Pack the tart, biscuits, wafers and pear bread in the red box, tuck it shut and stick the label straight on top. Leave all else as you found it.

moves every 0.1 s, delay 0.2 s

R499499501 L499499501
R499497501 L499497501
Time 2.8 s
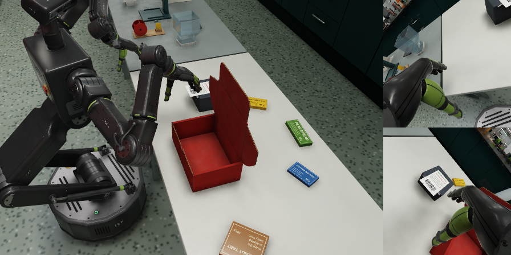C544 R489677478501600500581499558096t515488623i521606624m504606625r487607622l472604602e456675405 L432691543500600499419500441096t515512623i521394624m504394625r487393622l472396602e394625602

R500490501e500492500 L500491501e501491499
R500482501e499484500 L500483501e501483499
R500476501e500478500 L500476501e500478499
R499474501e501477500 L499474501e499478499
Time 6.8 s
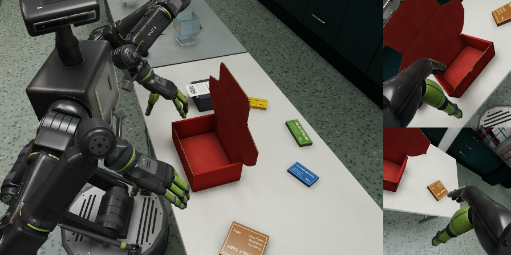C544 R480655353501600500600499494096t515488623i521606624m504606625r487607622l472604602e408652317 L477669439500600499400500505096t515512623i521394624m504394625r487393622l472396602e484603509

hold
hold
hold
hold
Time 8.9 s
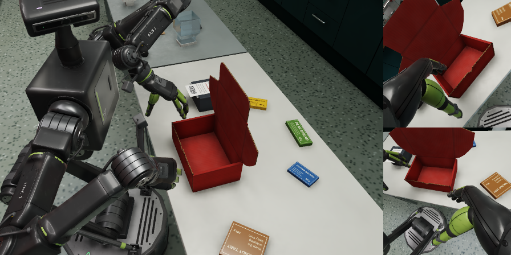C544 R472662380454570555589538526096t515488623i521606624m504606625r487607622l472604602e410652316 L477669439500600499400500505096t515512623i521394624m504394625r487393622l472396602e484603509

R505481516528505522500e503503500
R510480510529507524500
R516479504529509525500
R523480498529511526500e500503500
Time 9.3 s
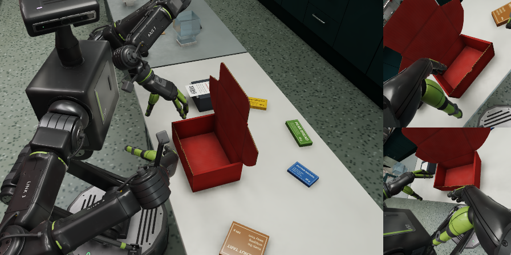C544 R471655389441526577576550541096t515488623i521606624m504606625r487607622l472604602e412651316 L477669439500600499400500505096t515512623i521394624m504394625r487393622l472396602e484603508

R531483491529514527500e500505500
R538487483529516529500e500501500
R543493475529518530500e500501500
R550498467529520532500e501500500 Le500500499
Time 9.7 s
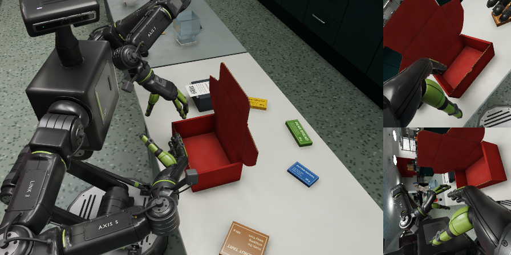C544 R481644388456469584564555554096t515488623i521606624m504606625r487607622l472604602e412651316 L477669439500600499400500505096t515512623i521394624m504394625r487393622l472396602e484603509

R555504458529522535500
R560507450530524538500
R563511443534525544500e501499500
R560511441538523546500e503495499
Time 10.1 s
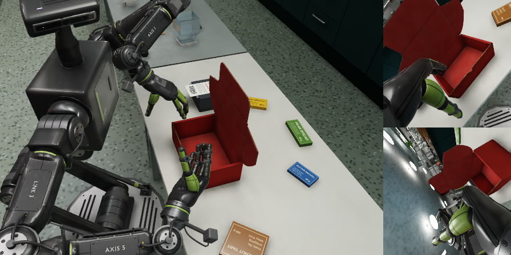C544 R504642373505425566553558562096t515488623i521606624m504606625r487607622l472604602e413651316 L477669439500600499400500505096t515512623i521394624m504394625r487393622l472396602e484603509

R550509446540519543500
R539508454542516540500
R529508464544513536500
R522508472545512533500
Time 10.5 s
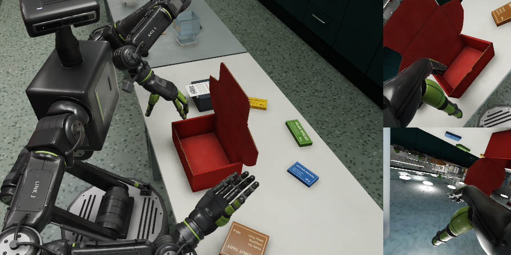C544 R532647345569429510540550577096t515488623i521606624m504606625r487607622l472604602e413652316 L477669439500600499400500505096t515512623i521394624m504394625r487393622l472396602e484603509

R515511479544511531500e504498500 Le500500498
R508513485544511529500e505497499
R503515490542511527500e504499499
R500521496538510526500e506502500
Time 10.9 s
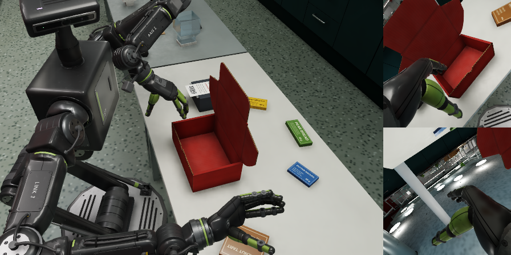C544 R543654330591481463540512591096t515488623i521606624m504606625r487607622l472604602e415652316 L477669439500600499400500505096t515512623i521394624m504394625r487393622l472396602e484603509

R498521499534510526500e510502500
R497524502530509526500
R497524505524507524500
R496526508519504524500e519507503
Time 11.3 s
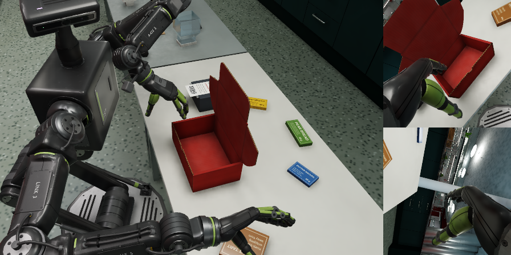C544 R543666326579542456556479580096t515488623i521606624m504606625r487607622l472604602e418653317 L477669439500600499400500505096t515512623i521394624m504394625r487393622l472396602e484603509

R496526511515501524500e521504504
R497523513511497522500e522501504
R497520516508494520500e523500505
R496514517506492518500e523501506
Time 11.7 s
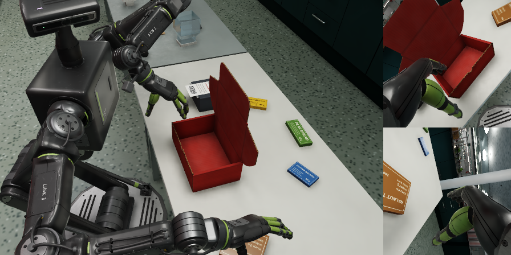C544 R541679329554578470569479569096t515488623i521606624m504606625r487607622l472604602e426655318 L477669439500600499400500505096t515512623i521394624m504394625r487393622l472396602e484603509

R495510518505491517500e524499507
R495507518504490515500e523497507
R495502517503489513500e523497508
R495499516502489511500e521497508
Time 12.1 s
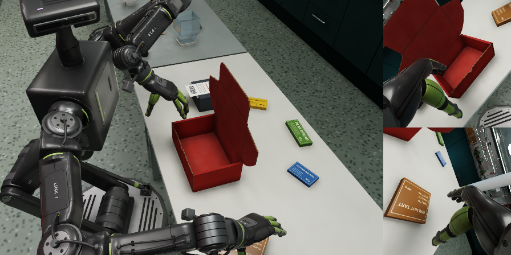C544 R539687337532593484566490575096t515488623i521606624m504606625r487607622l472604602e436655320 L477669439500600499400500505096t515512623i521394624m504394625r487393622l472396602e484603509

R495496514502490509500e518495507
R494495513502491508500e515494506
R495493511502493507500e511492505
R496494509502494506500
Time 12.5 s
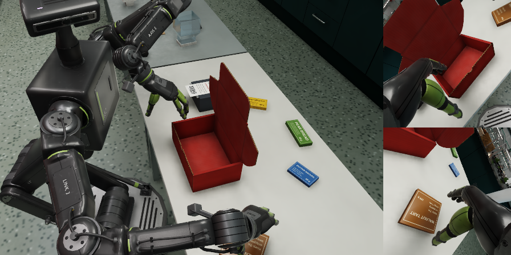C544 R537688344517598492554498584096t515488623i521606624m504606625r487607622l472604602e445654324 L477669439500600499400500505096t515512623i521394624m504394625r487393622l472396602e484603509

R496494507501495504500
R497495506501496502500
R498496504500497502500
R498497502
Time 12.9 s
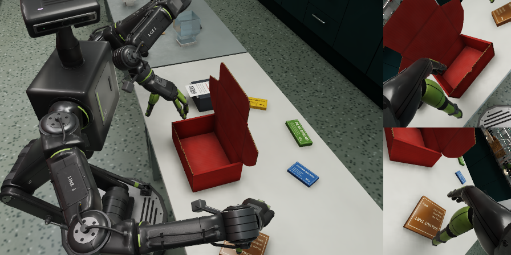C544 R535686348509599496546500589096t515488623i521606624m504606625r487607622l472604602e449651326 L477669439500600499400500505096t515512623i521394624m504394625r487393622l472396602e484603509

R499498501500500500500
hold
hold
hold
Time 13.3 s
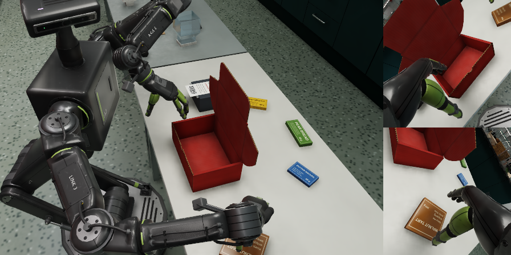C544 R534685348508600496543500590096t515488623i521606624m504606625r487607622l472604602e450651326 L477669439500600499400500505096t515512623i521394624m504394625r487393622l472396602e484603509

hold
R498498502
R498497502
hold
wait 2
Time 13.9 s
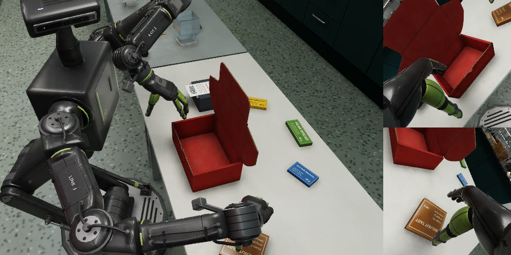C544 R534685348508600496543500590096t515488623i521606624m504606625r487607622l472604602e450651326 L477669439500600499400500505096t515512623i521394624m504394625r487393622l472396602e484603509

Rt500499500i500502500
Rt500493497i500508496m500504498r500502499
Rt500485492i500512493m500513492r500509495l500505497
Rt501481488i500520487m500516489r500516490l499509494
Rt498483487i500519485m500515488r500518487l498516486
Rt499490491i500512489m500511491r500511491l498516485
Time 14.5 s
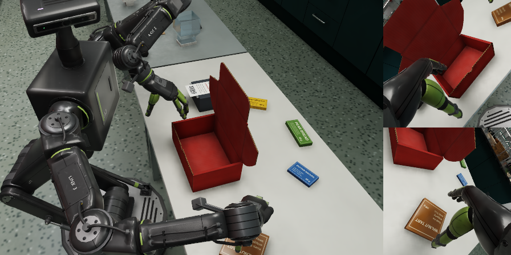C544 R534685348508600496543500590096t515481620i521610622m504611623r487610620l472605602e450651326 L477669439500600499400500505096t515512623i521394624m504394625r487393622l472396602e484603509

Rt500496495i500506494m500508494r500508493
Rt501499498r500505496
Ri500501499l499503497
R499505501t500505504i500493505m500495504r500495504l501496505 L501500508500498500500
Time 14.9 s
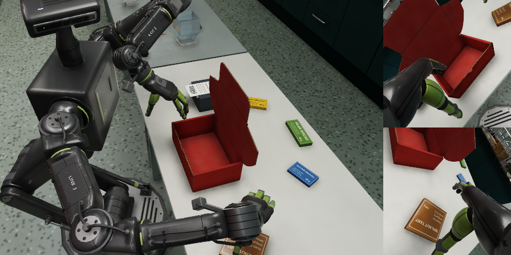C544 R534685348508600496543500590096t515464607i521629608m504628610r487627607l470623587e450651326 L477669439500600499400500505096t515512623i521394624m504394625r487393622l472396602e484603509

R500517501i500493505r500495505l501496505 L505501521500495500500
R501528501t500504504m500495504r500495504 L509503536501491500500
R502536501t500502503i500498502m500497503e500511501 L513503547501488501500
R501538501t500502502e500511501 L514504552501486501500
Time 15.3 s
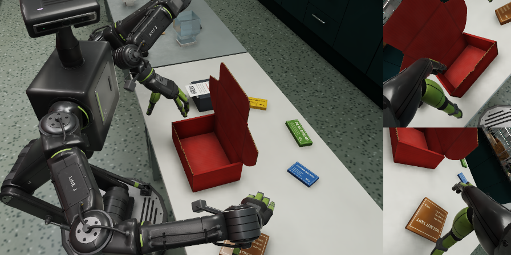C544 R534689348508600496543500590096t515467609i521624611m504626612r487626609l470621588e450652326 L478669443500600500400500502096t515512623i521394624m504394625r487393622l472396602e484603512

R500535500t500502501i500498502m500499501e500510501 L514504553501486500500
R499529500t500500499i501500500 L514505553501486500500
R500520501t500500501i500501499 L514504553501486501500
R499513501t500500501i500501499 L514505553501486501500
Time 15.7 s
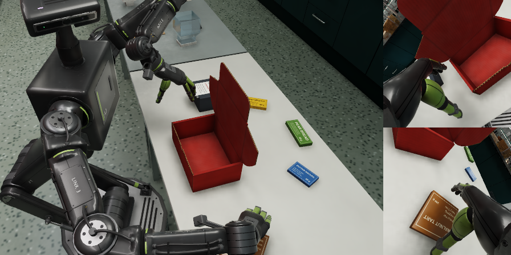C544 R535705348507600496543500590096t515470612i521622614m504623615r487624610l471620589e450657326 L484671464499600500402499482096t515512623i521394624m504394625r487393622l472396602e481607531

L515505553502486500500e477516544
L516505552502485501500e475516539
Rt500500499 L520504551502484501500
L528505546502484500500
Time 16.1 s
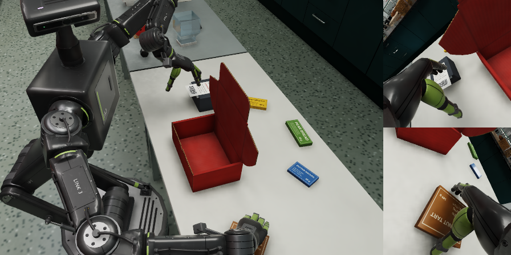C544 R535712348508600496543500590096t515471613i521623613m504623615r487624610l471620589e450659327 L491674486498600501407498462096t515512623i521394624m504394625r487393622l472396602e473614552

L537507538502483500500
L544507527502483500500
L549506515502483500500e518501485
L552506505502484500500e526497475
